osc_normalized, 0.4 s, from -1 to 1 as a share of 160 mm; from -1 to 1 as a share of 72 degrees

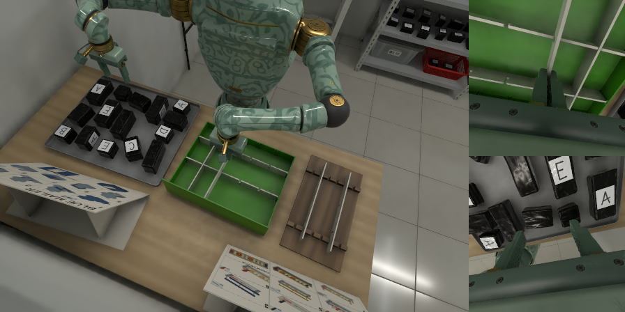R 421 -359 181, 0 0 -100, 0 -100 0, 70. L 513 109 77, 0 1 -100, -5 -100 -1, 3. Base. Camera 937 265 880, -47 -15 -87, -37 93 4

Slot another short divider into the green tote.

[0.000, 0.000, 0.000, 0.000, 0.000, 0.000, -0.27, -0.011, -0.003, -0.118, -0.001, 0.003, 0.002, 1.00, 0.000, 0.000, 0.000]
